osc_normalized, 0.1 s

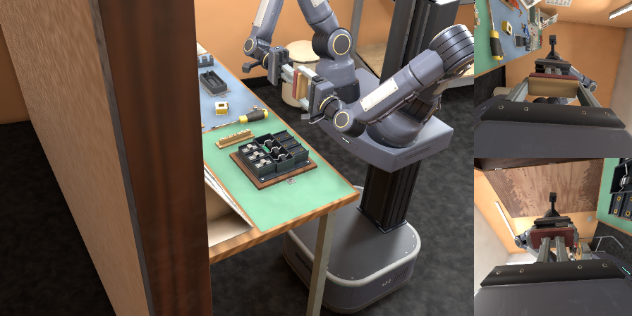R 350 -11 1090, 1 100 -1, 0 -1 -100, 11. L 351 16 1091, 0 -100 0, 0 0 100, 89. Base. Camera 1171 1066 1915, -38 -66 -64, -87 50 0

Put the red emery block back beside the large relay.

[0.001, -0.038, 0.004, 0.000, 0.000, 0.000, 1.00, -0.001, 0.040, 0.002, 0.013, 0.000, 0.001, -0.44, 0.000, 0.000, 0.000]
